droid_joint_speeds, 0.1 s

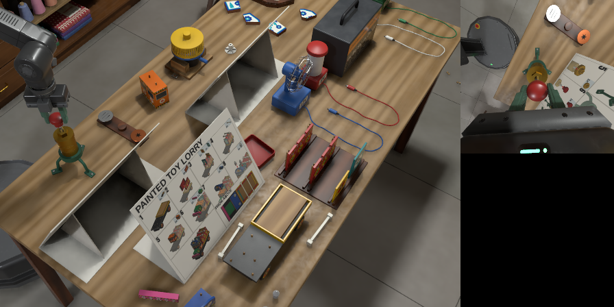R joints 16 28 90 0 61 78, 475 -192 238, 0 -1 -100, 100 -7 0, 40. Torso joints 494. Base. Camera 887 -1203 1379, 6 59 -80, 100 -9 0

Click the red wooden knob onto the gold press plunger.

[0.00, 0.03, 0.02, 0.00, -0.05, 0.00, 0.70, 0.000, 0.000, 0.000, 0.00]
